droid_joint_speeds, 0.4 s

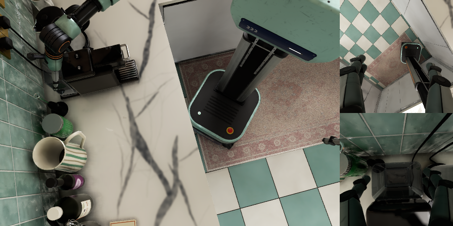R joints 9 59 79 42 -73 128, 505 -661 1049, 30 -32 -90, -71 -70 1, 115, tips 0 -67 145, 12 66 147, -12 65 146. L joints 13 121 139 -59 77 -48, 315 325 1294, 0 0 -100, 0 -100 0, 126, tips 0 75 145, 12 -74 147, -12 -74 147. Torso joints 871. Camera 612 -61 1996, -20 -13 -97, -51 86 -1

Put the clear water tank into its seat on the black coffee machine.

[-0.10, 0.50, 0.35, 0.44, -0.19, 0.26, 0.09, 0.000, 0.000, 0.000, 0.000, 0.000, 0.000, 0.000, 0.000, 0.000, 0.00, 0.01, 0.00, 0.00, -0.01, 0.00, 0.00, 0.000, 0.000, 0.000, 0.000, 0.000, 0.000, 0.000, 0.000, 0.000, 0.000]
